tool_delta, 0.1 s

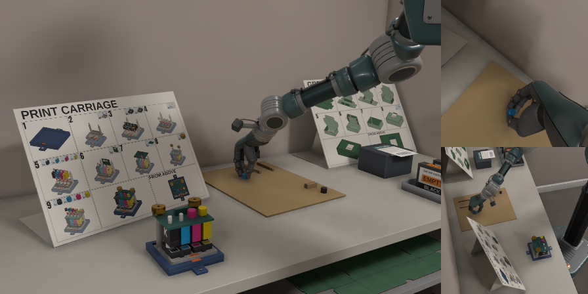R 77 419 1260, 0 100 1, -49 -1 87, 9, tips 15 34 123, 24 59 125, 6 58 125, -10 40 63, -21 39 57. Base. Camera 445, 0 26 97, 100 -1 0

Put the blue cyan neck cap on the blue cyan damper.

R509491484500500500491t501509498i499494498m500495498r500500498l500501498 B500500500
